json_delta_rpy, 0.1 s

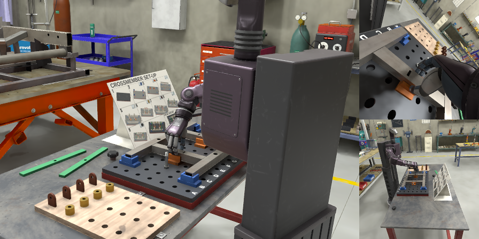R 432 -142 62, 0 -1 -100, -27 96 -1, 33, tips 13 15 104, 20 61 105, 5 62 105, -9 36 48, -18 35 44. Base. Camera -511 719 588, 70 -64 -31, -67 -74 3

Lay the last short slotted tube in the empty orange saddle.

{"arm": {"position": {"x": 0.4, "y": -0.2, "z": 0.9}, "grip": 0.50, "thumb": {"thumb_x": 0.0, "thumb_y": 1.3, "thumb_z": 0.0}, "ring": {"ring_x": 0.0, "ring_y": -0.5, "ring_z": 1.8}, "little": {"little_x": 0.5, "little_y": -0.5, "little_z": 1.2}}}
